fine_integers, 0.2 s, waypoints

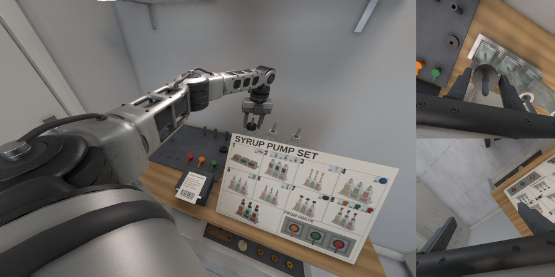R 371 -284 432, 0 0 -100, 0 100 0, 110. L 609 282 191, 0 0 -100, 61 -79 0, 50. Base. Head 44 40. Camera 101 60 542, 55 54 -64, 70 -71 0
37056,-28369,43239,18,31412,0,11000,60904,28243,19062,29699,10207,14,4991,0,0,0,7756,6904

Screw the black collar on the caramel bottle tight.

37064,-28372,43228,19,31411,-3,11000,60904,28243,18962,26859,16277,18,4991,-1,0,-1,7729,6901
